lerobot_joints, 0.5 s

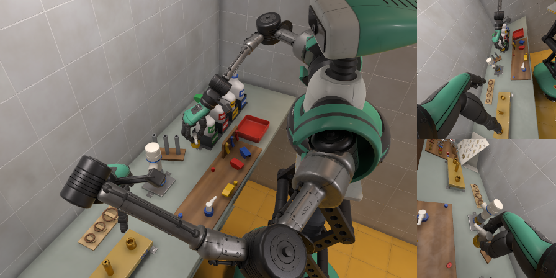R joints 92 50 -108 121 53 -47 51, 430 -60 1028, 1 1 -100, 81 58 1, 12, tips 15 33 124, 24 61 126, 6 60 125, -10 42 56, -22 42 51. L joints 72 72 -40 77 111 -102 -58, 439 422 1259, 0 0 -100, -35 94 0, 96, tips 15 12 123, 21 -106 124, 4 -106 125, -13 -107 122, -28 -104 102. Torso joints 390. Base. Camera 156 784 1823, 19 -72 -67, -97 -24 -2
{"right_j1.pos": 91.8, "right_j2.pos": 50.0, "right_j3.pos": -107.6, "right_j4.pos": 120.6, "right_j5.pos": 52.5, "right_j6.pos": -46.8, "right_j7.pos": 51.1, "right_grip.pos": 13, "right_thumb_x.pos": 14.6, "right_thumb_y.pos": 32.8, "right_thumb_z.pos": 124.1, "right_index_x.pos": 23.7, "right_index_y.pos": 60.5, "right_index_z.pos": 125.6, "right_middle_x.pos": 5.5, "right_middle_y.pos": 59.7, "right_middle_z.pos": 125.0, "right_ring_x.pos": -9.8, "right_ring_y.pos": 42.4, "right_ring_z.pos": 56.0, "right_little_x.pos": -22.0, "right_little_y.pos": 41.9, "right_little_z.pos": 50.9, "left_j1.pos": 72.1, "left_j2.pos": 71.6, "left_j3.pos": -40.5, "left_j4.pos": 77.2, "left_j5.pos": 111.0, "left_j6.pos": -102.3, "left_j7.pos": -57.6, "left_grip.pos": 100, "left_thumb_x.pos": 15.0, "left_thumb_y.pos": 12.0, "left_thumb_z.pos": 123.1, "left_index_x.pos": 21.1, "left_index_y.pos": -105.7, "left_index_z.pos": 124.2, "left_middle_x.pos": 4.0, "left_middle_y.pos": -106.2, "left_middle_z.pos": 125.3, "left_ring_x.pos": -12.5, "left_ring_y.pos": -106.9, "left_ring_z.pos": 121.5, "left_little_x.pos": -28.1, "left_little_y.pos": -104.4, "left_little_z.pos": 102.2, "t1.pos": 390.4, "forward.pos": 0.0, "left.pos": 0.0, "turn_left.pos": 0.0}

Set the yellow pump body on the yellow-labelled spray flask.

{"right_j1.pos": 99.3, "right_j2.pos": 64.8, "right_j3.pos": -104.7, "right_j4.pos": 111.1, "right_j5.pos": 101.4, "right_j6.pos": -45.1, "right_j7.pos": -16.0, "right_grip.pos": 0, "right_thumb_x.pos": 17.6, "right_thumb_y.pos": 53.3, "right_thumb_z.pos": 116.6, "right_index_x.pos": 21.7, "right_index_y.pos": 49.3, "right_index_z.pos": 121.6, "right_middle_x.pos": 6.1, "right_middle_y.pos": 50.9, "right_middle_z.pos": 121.1, "right_ring_x.pos": -9.9, "right_ring_y.pos": 42.4, "right_ring_z.pos": 55.8, "right_little_x.pos": -21.6, "right_little_y.pos": 41.8, "right_little_z.pos": 51.1, "left_j1.pos": 71.1, "left_j2.pos": 71.1, "left_j3.pos": -39.0, "left_j4.pos": 77.1, "left_j5.pos": 110.3, "left_j6.pos": -102.7, "left_j7.pos": -57.4, "left_grip.pos": 100, "left_thumb_x.pos": 15.0, "left_thumb_y.pos": 12.0, "left_thumb_z.pos": 123.1, "left_index_x.pos": 21.1, "left_index_y.pos": -105.7, "left_index_z.pos": 124.2, "left_middle_x.pos": 4.0, "left_middle_y.pos": -106.2, "left_middle_z.pos": 125.3, "left_ring_x.pos": -12.5, "left_ring_y.pos": -106.9, "left_ring_z.pos": 121.5, "left_little_x.pos": -28.1, "left_little_y.pos": -104.4, "left_little_z.pos": 102.2, "t1.pos": 390.7, "forward.pos": 0.1, "left.pos": 0.1, "turn_left.pos": 0.0}
